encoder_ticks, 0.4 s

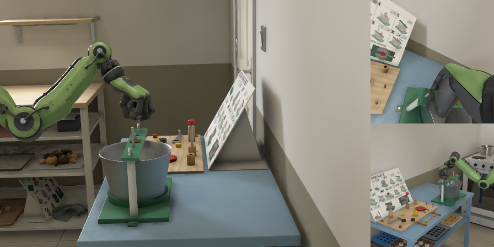R joints 38 29 95 -106 39, 580 -410 199, 1 0 -100, 62 -79 1, 3, tips 18 33 107, 18 58 108, 6 45 64, -10 42 57. Torso joints 697. Base. Camera -47 -1831 571, 47 85 -24, 87 -49 -3
2475,2378,3130,845,2497,3,18,33,107,18,58,108,6,45,64,-10,42,57,697,0,0,2048

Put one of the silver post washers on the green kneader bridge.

2463,2378,3125,860,2502,0,18,37,105,19,53,106,6,45,64,-10,41,58,697,0,0,2048
